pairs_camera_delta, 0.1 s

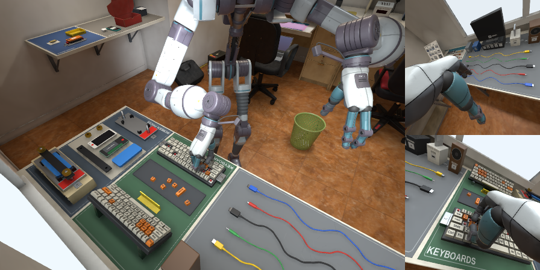R 8 123 859, 9 77 63, -68 51 -53, 1, tips 24 42 133, 27 72 136, 9 54 81. L 403 -27 642, 1 72 70, -8 -70 71, 119, tips 21 14 152, 30 -130 154, 6 -130 154. Base. Camera 722, -1 -72 -70

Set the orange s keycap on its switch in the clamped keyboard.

R: position x=-1 y=+3 z=+2 rotation rx=+0.0 ry=-0.1 rz=-0.2 grip=-1 thumb thumb_x=+1 thumb_y=+3 thumb_z=-2 index index_x=+1 index_y=-4 index_z=-2 middle middle_x=+0 middle_y=+0 middle_z=+1 | L: position x=+0 y=+0 z=+0
